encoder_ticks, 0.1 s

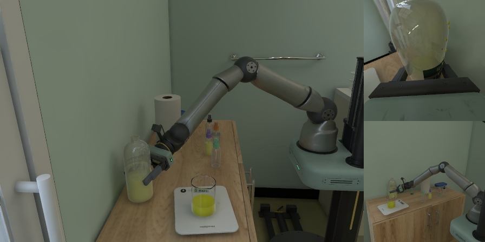R joints -9 56 24 78 112 24 34, 724 426 77, 52 79 -34, 83 -55 -1, 77. Torso joints 473. Base. Camera 487 1226 556, 11 -93 -34, -99 -10 -2
1943,2680,2323,2939,3324,2317,2440,77,473,0,0,2048

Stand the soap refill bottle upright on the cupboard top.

1944,2680,2322,2941,3326,2318,2438,73,474,0,0,2048
